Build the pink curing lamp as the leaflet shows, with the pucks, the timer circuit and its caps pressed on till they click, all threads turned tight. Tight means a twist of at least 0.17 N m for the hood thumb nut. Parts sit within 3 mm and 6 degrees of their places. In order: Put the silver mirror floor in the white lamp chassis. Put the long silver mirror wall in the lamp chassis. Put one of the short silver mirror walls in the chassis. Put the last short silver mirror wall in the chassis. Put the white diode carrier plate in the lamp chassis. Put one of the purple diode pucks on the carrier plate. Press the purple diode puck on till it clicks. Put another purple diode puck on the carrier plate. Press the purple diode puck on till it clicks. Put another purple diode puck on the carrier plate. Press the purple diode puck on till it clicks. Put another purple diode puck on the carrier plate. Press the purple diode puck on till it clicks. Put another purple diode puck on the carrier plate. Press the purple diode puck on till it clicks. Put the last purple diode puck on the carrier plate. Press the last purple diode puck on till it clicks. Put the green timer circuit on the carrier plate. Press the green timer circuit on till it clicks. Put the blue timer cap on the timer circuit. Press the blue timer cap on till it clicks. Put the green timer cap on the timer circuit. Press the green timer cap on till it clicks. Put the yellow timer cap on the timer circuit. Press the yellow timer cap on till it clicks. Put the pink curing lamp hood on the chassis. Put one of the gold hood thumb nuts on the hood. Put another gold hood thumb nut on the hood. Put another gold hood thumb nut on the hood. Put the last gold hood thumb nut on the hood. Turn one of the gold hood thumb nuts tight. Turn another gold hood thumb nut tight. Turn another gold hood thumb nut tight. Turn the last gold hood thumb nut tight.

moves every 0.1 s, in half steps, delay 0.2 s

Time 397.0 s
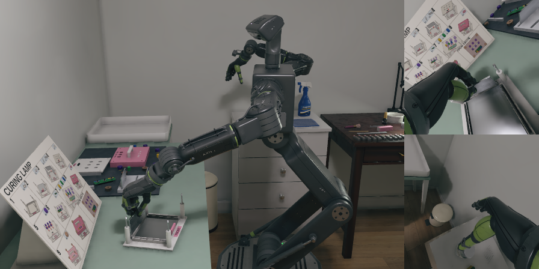C518 R545599800500600500437500578096t515488623i521606624m504606625r487607622l472604602e631572763 L446648514491600503598509483000t514459623i524448626m506447625r490457556l478458551e543578521

Lt500501500i500499500m500499500
Lt500503500i500497500m500497500
Lt500505500i500496500m500496500
Lt500508501i500490499m500492500r500500503l500501504
Lt501507501i499491499m500494500r500501504l500501503
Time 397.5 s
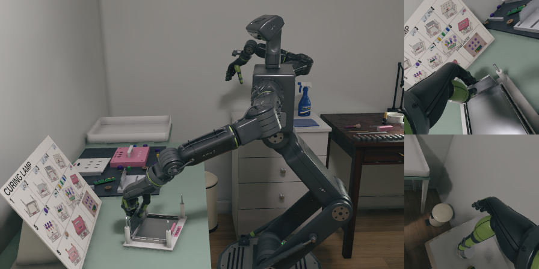C518 R544599799500600500437500578096t515488623i521606624m504606625r487607622l472604602e631572763 L447650514492600503598508483003t514462623i525445626m506444625r490457556l478458551e543579521

Lt501504501i499495500r500502507l501502506
L500494502l501500503
L498478502498502498500i500501500r500499503l500500503
L498458502499502494500t500499500i500501500r500500502l500500502
L498440502499500492500r500500502
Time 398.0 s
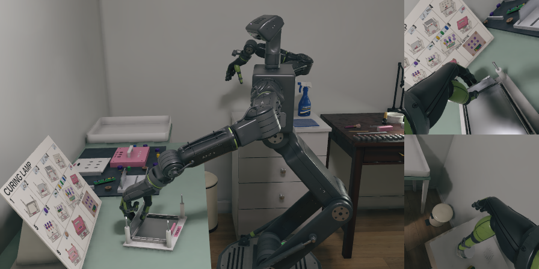C518 R544599799500600500437500578096t515488623i521606624m504606625r487607622l472604602e631572763 L447649514492600503598508483017t515469624i524437626m506437625r490459563l478460557e543578521

L498432502497498492500r500501502
L498440502497498494500l501500501
L498456502499500494500
L498476502
L498492502l500501501
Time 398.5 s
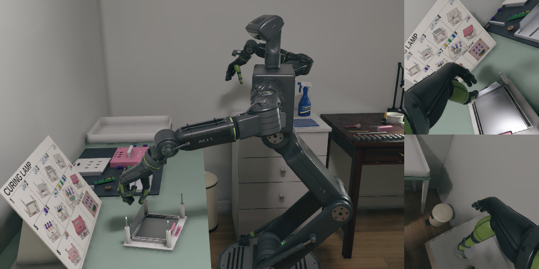C518 R545599799500600500437500578096t515488623i521606624m504606625r487607622l472604602e631572763 L447634514499600501598502483016t515468624i524438625m506437625r490459566l478460559e544577521

L498498502
hold
hold
hold
hold
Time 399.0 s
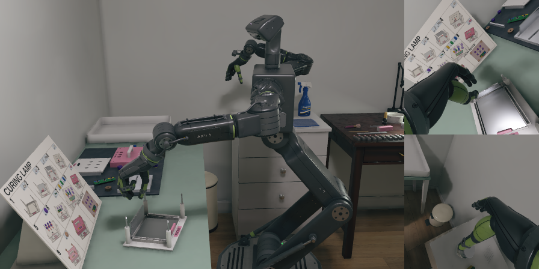C518 R544599799500600500437500578096t515488623i521606624m504606625r487607622l472604602e631572763 L447632514500600501598500482016t515468624i524438625m506437625r490460566l478461560e544577521

hold
hold
hold
hold
L498498528500498500500t500503500i500498500m500498500
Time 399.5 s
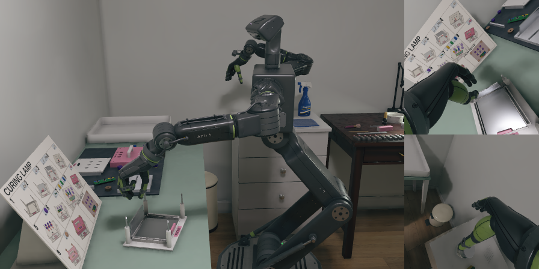C518 R544599799500600500437500578096t515488623i521606624m504606625r487607622l472604602e631572763 L447632514500600501598501482016t515468624i524438625m506437625r490460566l478461560e544577521

L495498556500496500500
L495500580500494500500i500498500
L494500596500492500500
L495500608500492500500
L494498616500492500500
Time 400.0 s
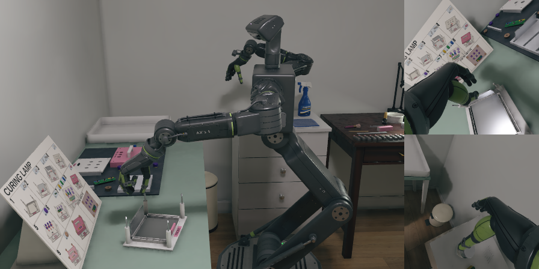C518 R544599799500600500437500578096t515488623i521606624m504606625r487607622l472604602e631572763 L446632527500600501599501486020t515471624i524436625m506436625r490460566l478461560e545575521

L494500618500492498500
L492500616500490498500
L492500616502490500500
L492500616502490500500e444536517
L494500614500492500500
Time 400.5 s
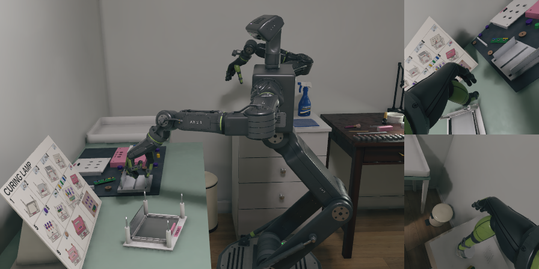C518 R544599799500600500437500578096t515488623i521606624m504606625r487607622l472604602e631572763 L445632559500600500600500494021t515471624i524436626m506436625r490460566l478461560e537583523

L493498610500492500500
L496508598500492498500
L495512578500494500500
L498524546
L498532518
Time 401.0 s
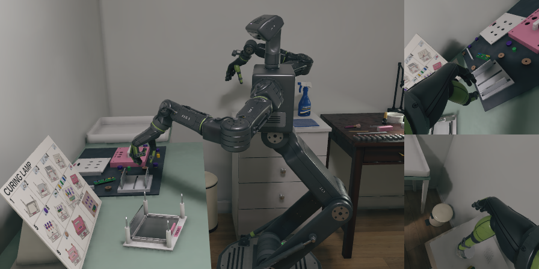C518 R544599800500600500437500578096t515488623i521606624m504606625r487607622l472604602e631572763 L444633588500600500600500502021t515471624i524436626m506436625r490460566l478461560e519593532

L500524504
hold
hold
L500500498500498498500
hold
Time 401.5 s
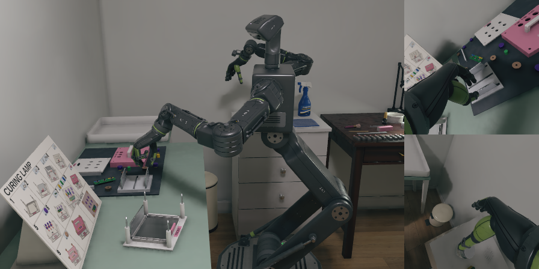C518 R544599800500600500437500578096t515488623i521606624m504606625r487607622l472604602e631572763 L444637592499600500600501502021t515471624i524436626m506436625r490460566l478461560e518596533

L498500500500500500500
hold
hold
hold
hold
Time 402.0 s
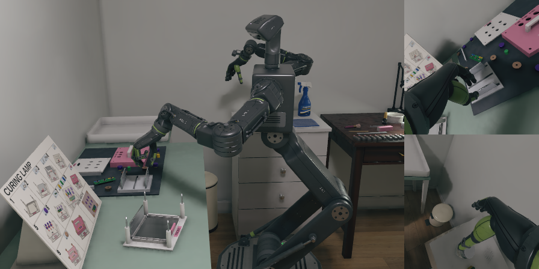C518 R544599800500600500437500578096t515488623i521606624m504606625r487607622l472604602e631572763 L444638592500600500600500503021t515471624i524436626m506436625r490460566l478461560e518596533

hold
L500498498
hold
hold
hold
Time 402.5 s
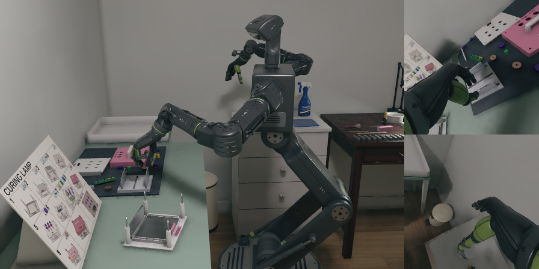C518 R544599800500600500437500578096t515488623i521606624m504606625r487607622l472604602e631572763 L444638592500600500600500503021t515471624i524436626m506436625r490460566l478461560e518596533

hold
L498520500
L498540500
L498542500
L498532500
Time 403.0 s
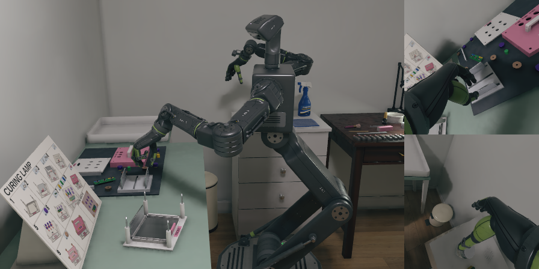C518 R544599800500600500437500578096t515488623i521606624m504606625r487607622l472604602e631572763 L444641592500600500600500503021t515471624i524436626m506436625r490460566l478461560e518597533

L500526500
L500522500
L500514500
hold
hold
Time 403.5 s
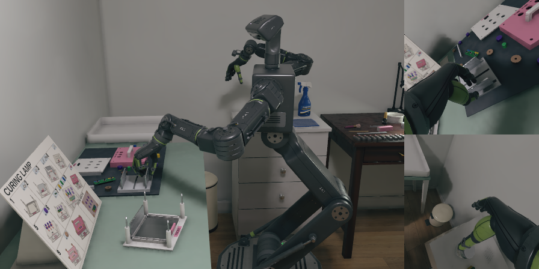C518 R544599800500600500437500578096t515488623i521606624m504606625r487607622l472604602e631572763 L444649592500600500600500503021t515471624i524436626m506436625r490460566l478461560e519599534

Lt500494500i500505500m500505500
hold
Lt500494500i500506500m500505500
Lt500495500i500506500m500505500
Lt500495500i500506500m500505500
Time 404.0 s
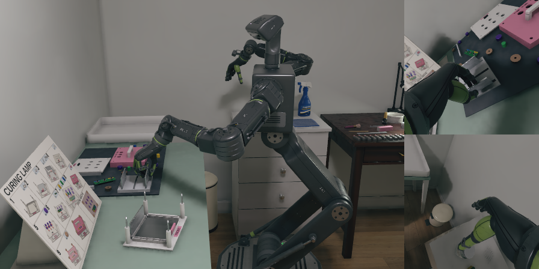C518 R544599800500600500437500578096t515488623i521606624m504606625r487607622l472604602e631572763 L444649592500600500600500503010t515466625i524440626m506440625r490460566l478461560e519599534

Lt500495500i500506500m500505500
Lt500495500i500506500m500505500
Lt500499499i500502499m500503500
Lt502476489i497512494m499510494r500500499l501499498
Lt507456473i494522488m498519487r500500497
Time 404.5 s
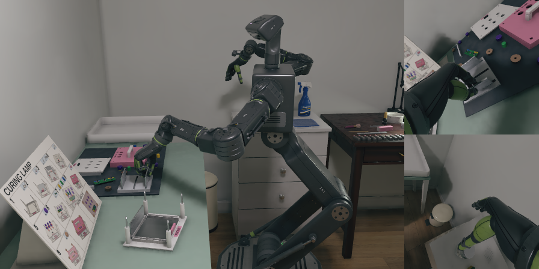C518 R544599800500600500437500578096t515488623i521606624m504606625r487607622l472604602e631572763 L444649592500600500600500503001t515463625i524447626m506446626r490460566l478461560e519599534

Lt510446457i492529482m498525481l501500497
L498494500t510448458r500500497l501500497
L500486500i492530482m497526482r500500497
L500472500t510449460r500500497l501500498
L500460500m498526481r500500497l500500498
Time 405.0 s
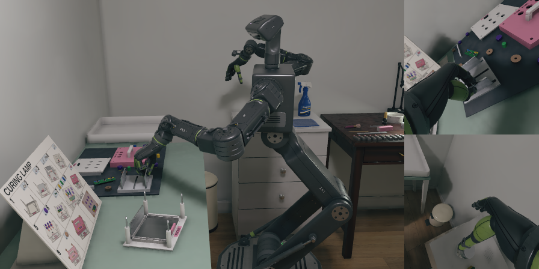C518 R544599800500600500437500578096t515488623i521606624m504606625r487607622l472604602e631572763 L444647592500600500600500503000t515459623i524447625m506447625r490460562l479461556e519599534

L500444498
L500432498r500499497l500500498
L500430500e492474497
L498436500m498526481r500499498l500499498
L498448500
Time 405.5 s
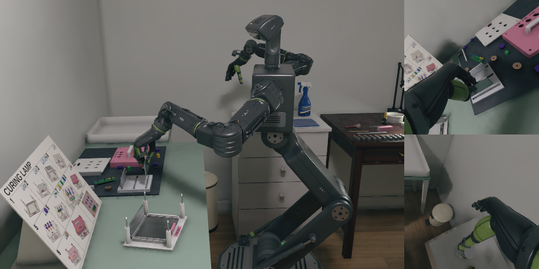C518 R544599800500600500437500578096t515488623i521606624m504606625r487607622l472604602e631572763 L444632592500600500600500503000t515459623i524447626m506447625r490459558l479461553e517594533

L500462500
L500480500r500499499l500499499
hold
hold
hold
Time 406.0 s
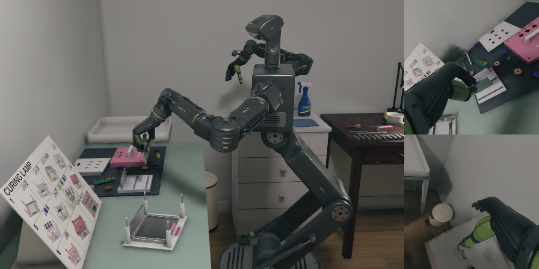C518 R544599800500600500437500578096t515488623i521606624m504606625r487607622l472604602e631572763 L444624592500600500600500503000t515459623i524447626m506447625r490458556l478459551e516592534

hold
L502498474500490500500
L507498444500478502500
L513498419500470502500
L516500405500464502500
L517500391500456502500
L518498381500452502500
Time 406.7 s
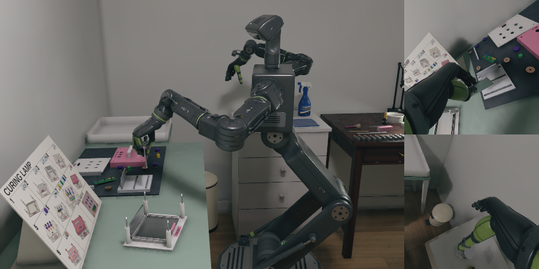C518 R544599800500600500437500578096t515488623i521606624m504606625r487607622l472604602e631572763 L446624579499600500598501520000t515459623i524447626m506447625r490458556l478459551e525588528

L519498375498450502500
L519500375498450502500
L519500377498452502500
L521500377498452502500
L519500377496450502500
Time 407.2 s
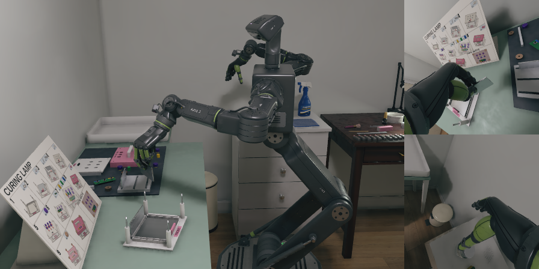C518 R544599799500600500437500578096t515488623i521606624m504606625r487607622l472604602e631572763 L451624546497600499579503562000t515459623i524447626m506447625r490458556l478459551e540579522

L518500379496450502500
L518498383496452502500
L516498387496454502500
L515500401498460500500
L511502421498468500500
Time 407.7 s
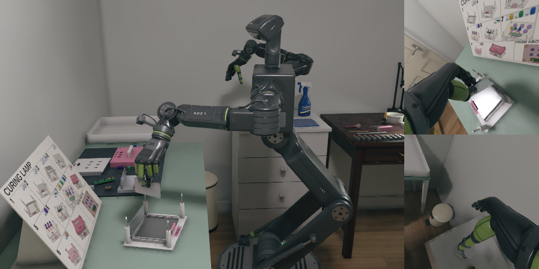C518 R545599799500600500437500578096t515488623i521606624m504606625r487607622l472604602e631572763 L456624512497600495542506590000t515459623i524447626m506447625r490458556l478459551e544576521

L507506444498476500500
L503510466498486500500
L501506484498494500500
L500502496498498500500
hold
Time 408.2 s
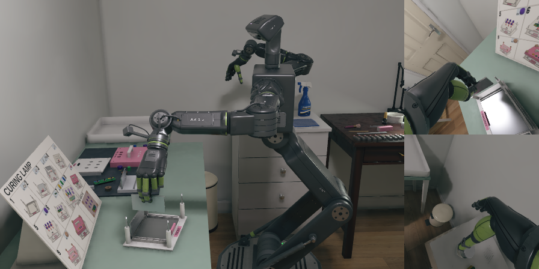C518 R544599799500600500437500578096t515488623i521606624m504606625r487607622l472604602e631572763 L458626495498600494520506598000t515459623i524447626m506447625r490458556l478459551e542578522

L498498502
hold
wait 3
L498498504
hold
hold
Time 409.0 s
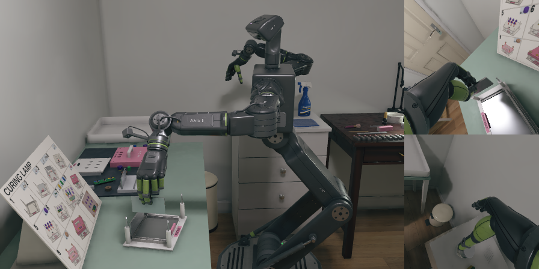C518 R544599799500600500437500578096t515488623i521606624m504606625r487607622l472604602e631572763 L458626495498600493520507598000t515459623i524447626m506447625r490458556l478459551e542578522

L498498502
Lt510450461i491531481r499499499l500499500
L498500502
L496508502498500496500
L494518499497500492500
L496536500499500492500
L498552500
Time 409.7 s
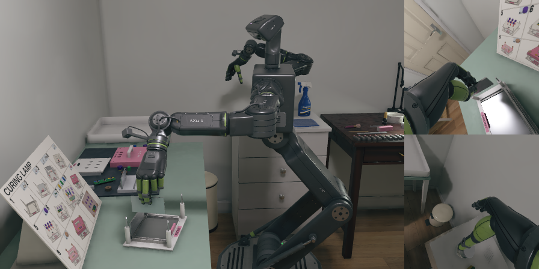C518 R545599799500600500437500578096t515488623i521606624m504606625r487607622l472604602e631572763 L458627495500600492520507598000t515459623i524447626m506447625r489457556l478458551e540580522

L498560502
L498556502
L498544500
L498530500
L500516502
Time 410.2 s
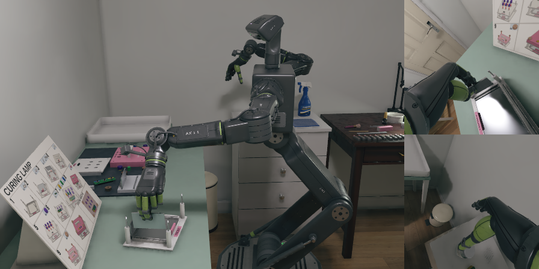C518 R544599799500600500437500578096t515488623i521606624m504606625r487607622l472604602e631572763 L458642495503600492520507598000t515459623i524447626m506447625r489457556l478458551e538583523

L500504502
hold
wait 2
L500500500
L500502498
L500506498500500502500
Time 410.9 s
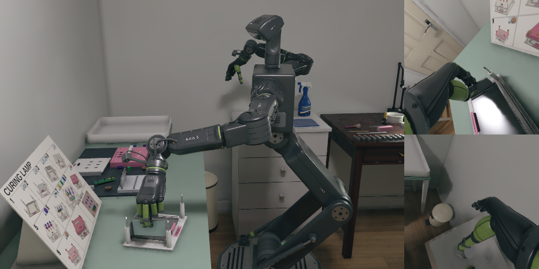C518 R544599799500600500437500578096t515488623i521606624m504606625r487607622l472604602e631572763 L458645495503600492520507598000t515459623i524447626m506447625r489457556l478458551e538583523

L500510500
L500510502
L498510502
hold
hold
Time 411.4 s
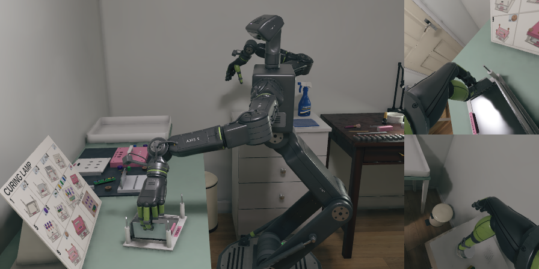C518 R544599799500600500437500578096t515488623i521606624m504606625r487607622l472604602e631572763 L458647494502600492520507598000t515459623i524447626m506447625r489457556l478458551e538584523

hold
L498500502
L496500502500500502500
L498502502502500504500
L500504500502500504500
L502504500499500506500
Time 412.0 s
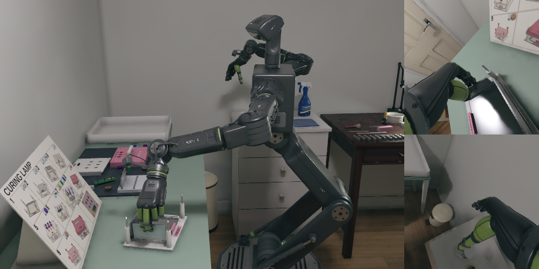C518 R544599799500600500437500578096t515488623i521606624m504606625r487607622l472604602e631572763 L458648495501600492520507598000t515459623i524447626m506447625r489457556l478458551e538583523

L502504500
L500504500500500502500
L500504500t506459475i493524486m498521486
L500502500t502484494i498509496m499508496
Lt500501500i500499500m500499500
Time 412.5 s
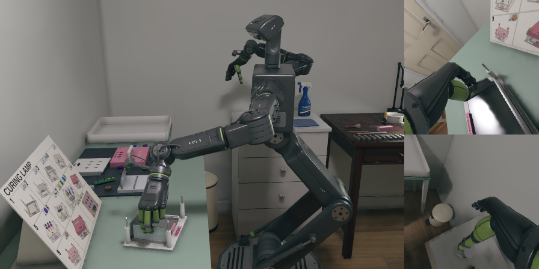C518 R544599799500600500437500578096t515488623i521606624m504606625r487607622l472604602e631572763 L458650494497600493519508598000t515459623i524447626m506447625r489457556l478458551e539583522

Lt500503499i500497500m500497500
Lt500504499i500495500m500495500
Lt500509500i500491500m500490500r500502504l501502503
Lt500507501i499493500m500493500r500501504l501503504
Lt500504501m500497500r500502507l500501503
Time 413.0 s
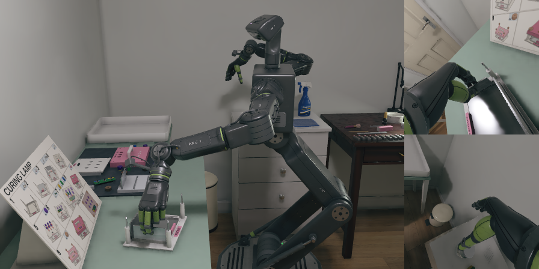C518 R544599799500600500437500578096t515488623i521606624m504606625r487607622l472604602e631572763 L458650494497600493519508598006t515464623i525443626m506443625r489457556l478458551e539583522

L498496502l500500502
L498478502504500500500t500499500r500500504l501500502
L500456502506500499500i500501500r500500502l501500502
L500438500508500497500r500500502
L498432500508500497500l500500502
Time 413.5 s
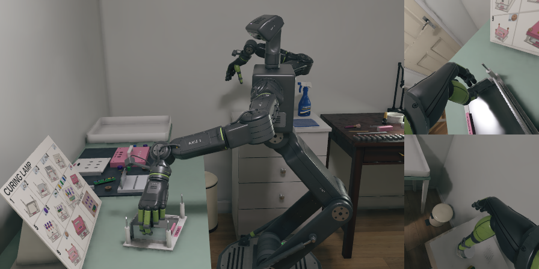C518 R544599799500600500437500578096t515488623i521606624m504606625r487607622l472604602e631572763 L458647494497600495519506598017t515469624i523437626m506438625r490459564l478460556e540581522

L498442500506500499500r500500502
L500458500506500499500
L500476500l500500501
L498490500
hold
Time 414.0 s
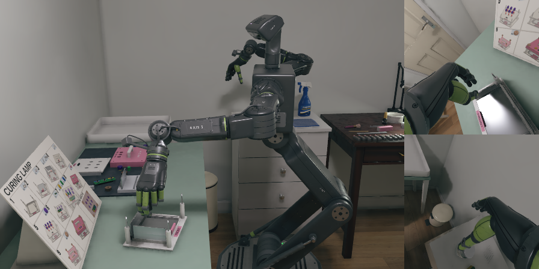C518 R544599799500600500437500578096t515488623i521606624m504606625r487607622l472604602e631572763 L458633494499600501519499598016t515469624i523438626m506438625r490460566l478460558e541579522

Ll501501501
hold
hold
hold
hold
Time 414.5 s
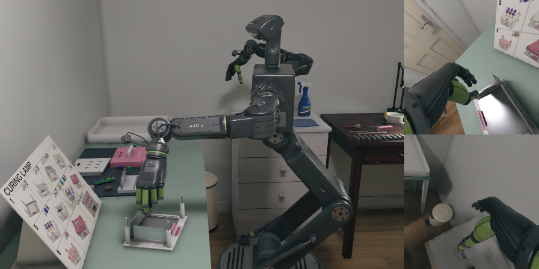C518 R544599799500600500437500578096t515488623i521606624m504606625r487607622l472604602e631572763 L458632494499600501519499598016t515469624i523438626m506438625r490460567l479461560e541579522

hold
hold
hold
L490498525500508500500t500502500i500497500m500497500
L479498552500520500500
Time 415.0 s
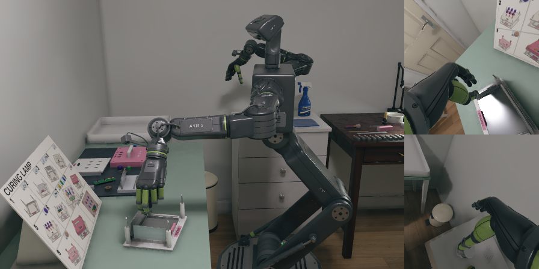C518 R544599799500600500437500578096t515488623i521606624m504606625r487607622l472604602e631572763 L458632494499600501519499598016t515469624i523438626m506438625r490460567l479461560e541579522

L470498572498528500500t500502500
L465498585498534500500
L459500599500540500500
L456500609502542500500
L456500611500544500500e469518507
